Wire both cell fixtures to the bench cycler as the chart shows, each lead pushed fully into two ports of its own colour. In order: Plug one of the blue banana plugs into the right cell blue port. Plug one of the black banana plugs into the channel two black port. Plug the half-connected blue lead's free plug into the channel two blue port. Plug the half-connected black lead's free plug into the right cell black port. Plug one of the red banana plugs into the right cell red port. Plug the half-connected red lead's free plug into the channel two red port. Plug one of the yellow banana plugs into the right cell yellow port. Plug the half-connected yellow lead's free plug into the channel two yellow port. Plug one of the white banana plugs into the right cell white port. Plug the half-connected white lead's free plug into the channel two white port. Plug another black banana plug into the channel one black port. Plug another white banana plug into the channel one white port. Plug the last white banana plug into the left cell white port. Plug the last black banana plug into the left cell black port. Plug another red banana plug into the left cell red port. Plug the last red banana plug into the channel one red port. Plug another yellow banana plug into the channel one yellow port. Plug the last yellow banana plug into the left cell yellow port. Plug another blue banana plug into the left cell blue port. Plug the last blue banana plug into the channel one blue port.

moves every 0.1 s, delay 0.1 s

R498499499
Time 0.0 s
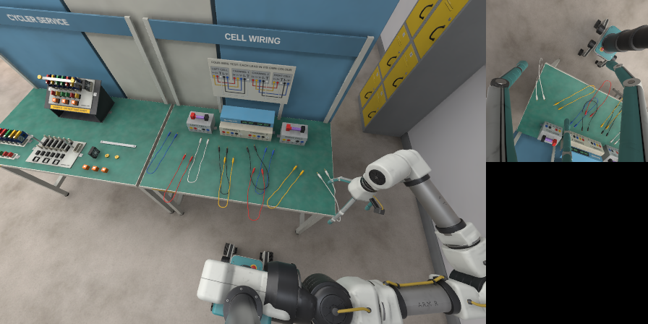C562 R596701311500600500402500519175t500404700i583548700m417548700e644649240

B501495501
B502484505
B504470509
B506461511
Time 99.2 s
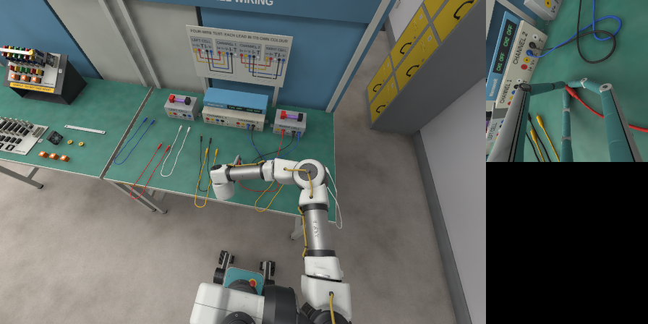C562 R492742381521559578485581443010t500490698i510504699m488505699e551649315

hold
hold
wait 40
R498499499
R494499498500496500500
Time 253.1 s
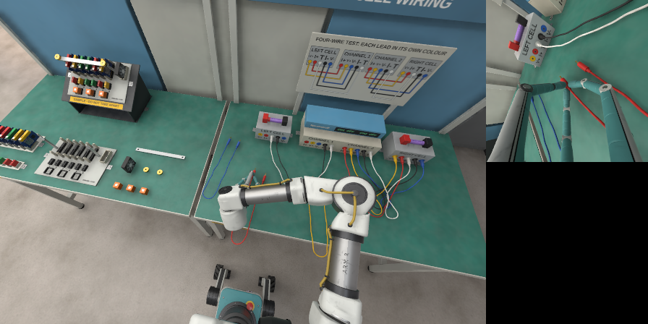C562 R508713346525559577482581444007t500491699i509504699m491504699e570631292

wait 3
R500499499
hold
hold
R502487507
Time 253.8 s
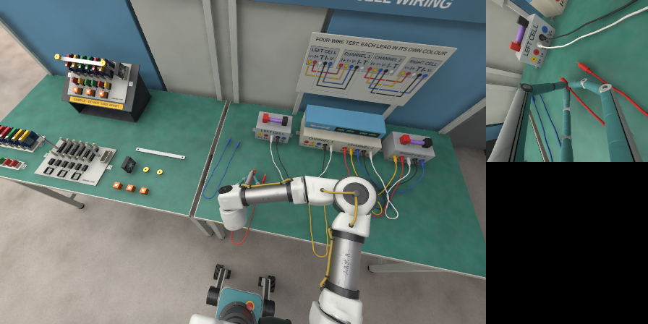C562 R508713346525559577482581444007t500491699i509504699m491504699e570630292

R505476516
R510472529501499500500
R513478538501497499500e521489490
R517487549502495499500e522496491
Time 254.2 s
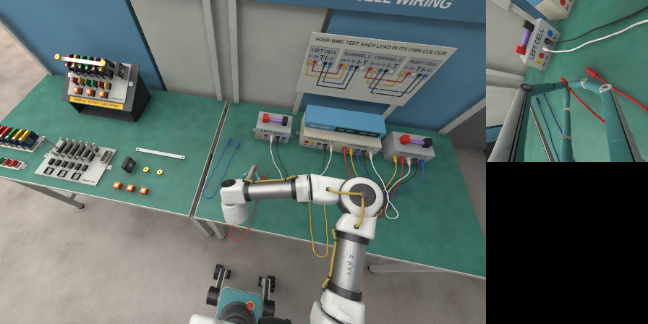C562 R510707350525559577482581444007t500491699i509504699m491505699e573628290

R520492556503493499500e522503492
R522496560503493499500e523507493
R522498558503493499500e519510495
R517503549503494500500e512512498
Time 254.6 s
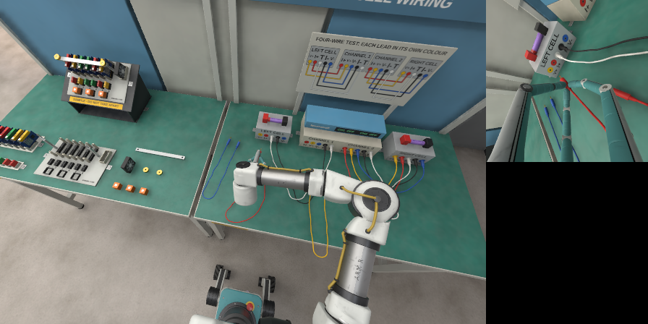C562 R515704366521557580486582445007t500491699i509505699m491505699e580627287

R511509537
R507516527
R504518519
R501514512
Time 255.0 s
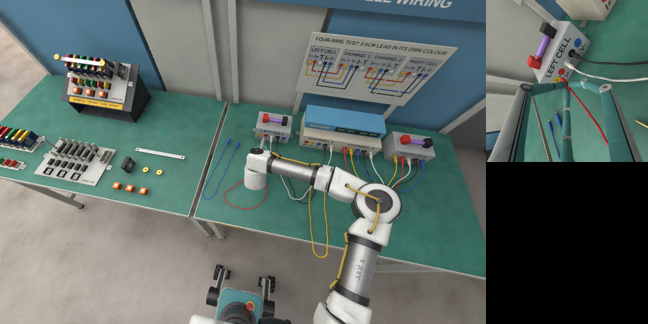C562 R520706383516555582489584446007t500491699i509505699m491505699e582631287

hold
hold
hold
hold
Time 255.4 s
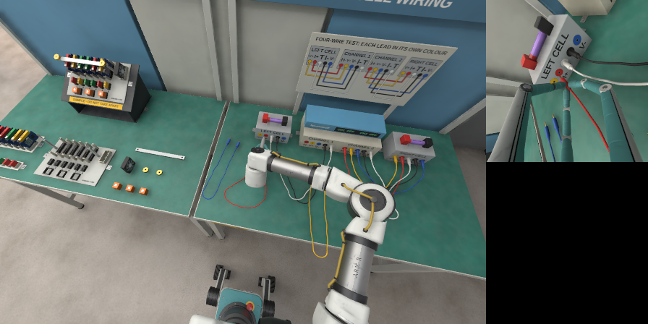C562 R521710387516554582490584447007t500491699i509505699m491505699e581634288

R503500500502500499500
R505500500504500499500
R505501501504500499500
R503500503
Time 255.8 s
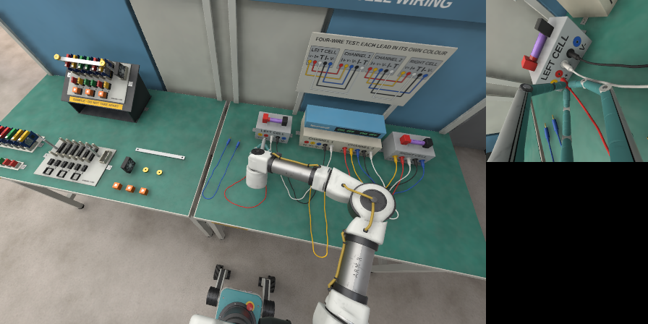C562 R522710387516552584490585449007t500491699i509505699m491505699e582634288

R501499505
R501498507
R500498505
hold
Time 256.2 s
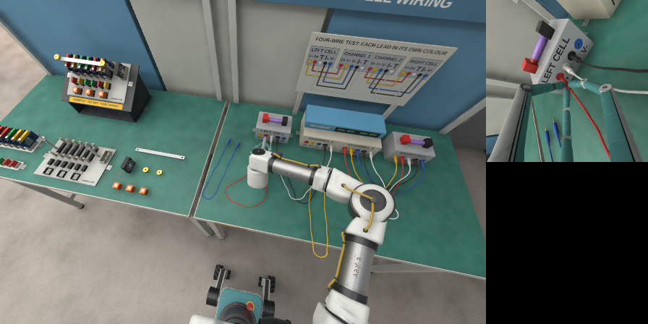C562 R523710389517551584490586450007t500491699i509505699m491505699e582635288

hold
hold
R500498503499500500500t500502499i496498498m504498498
R501497507498500500500t500508497i488494495m512494495
